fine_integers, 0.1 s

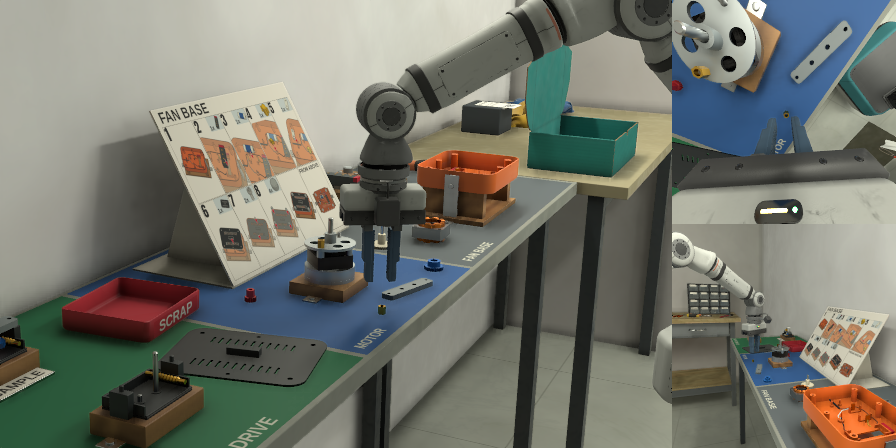R 447 471 60, 0 0 -100, -64 -77 0, 20. Camera -414 1533 498, 64 -72 -26, -74 -67 2
44676,47134,6016,29540,-10685,3,2049

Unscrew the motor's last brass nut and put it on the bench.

45541,47176,7591,28553,-13093,2,2049
